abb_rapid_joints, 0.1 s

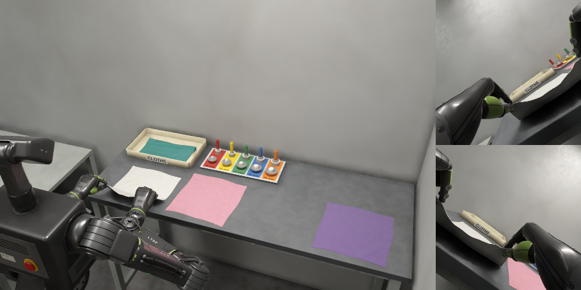R joints 26 44 -65 132 -41 -66 79, 458 -102 66, 75 11 -65, 64 10 76, 0, tips 14 44 125, 16 57 127, 6 45 63, -10 43 56, -22 42 51. L joints 32 45 -72 132 -42 -72 84, 460 105 67, 76 -9 -64, -64 7 -77, 0, tips 15 -44 125, 16 -58 127, 6 -45 63, -10 -43 56, -22 -42 51. Torso joints 390. Base. Camera -594 -854 1172, 76 32 -57, 36 -93 -5
T_ROB_R: MoveAbsJ [25.7,43.9,-65.0,132.1,-40.7,-66.0,78.6], vmax, fine, tool0;
T_ROB_R: g_MoveTo 0.0;
T_ROB_R: Set_thumb [14.1,44.2,125.2];
T_ROB_R: Set_index [15.7,56.8,126.7];
T_ROB_R: Set_middle [6.3,45.2,63.2];
T_ROB_R: Set_ring [-10.1,42.8,55.7];
T_ROB_R: Set_little [-21.8,41.7,50.8];
T_ROB_L: MoveAbsJ [32.0,44.7,-72.5,131.7,-41.9,-71.8,83.6], vmax, fine, tool0;
T_ROB_L: g_MoveTo 0.0;
T_ROB_L: Set_thumb [14.9,-44.1,125.1];
T_ROB_L: Set_index [15.8,-57.9,126.7];
T_ROB_L: Set_middle [6.4,-44.7,63.4];
T_ROB_L: Set_ring [-10.4,-43.3,55.7];
T_ROB_L: Set_little [-21.7,-41.8,51.1];
Set_torso [390.2];
Set_base [0.0,0.0,0.0];

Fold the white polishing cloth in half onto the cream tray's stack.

T_ROB_R: MoveAbsJ [25.9,43.8,-64.9,132.1,-40.3,-66.1,78.4], vmax, fine, tool0;
T_ROB_R: g_MoveTo 0.1;
T_ROB_R: Set_thumb [16.2,62.5,118.6];
T_ROB_R: Set_index [18.9,38.0,119.7];
T_ROB_R: Set_middle [6.3,45.1,62.8];
T_ROB_R: Set_ring [-10.3,43.1,55.4];
T_ROB_R: Set_little [-21.4,41.7,50.8];
T_ROB_L: MoveAbsJ [32.2,44.7,-72.2,131.8,-41.1,-71.9,83.4], vmax, fine, tool0;
T_ROB_L: g_MoveTo 0.2;
T_ROB_L: Set_thumb [16.9,-62.5,118.2];
T_ROB_L: Set_index [19.0,-38.7,119.7];
T_ROB_L: Set_middle [6.3,-44.6,63.2];
T_ROB_L: Set_ring [-10.6,-43.7,55.4];
T_ROB_L: Set_little [-21.3,-41.8,51.2];
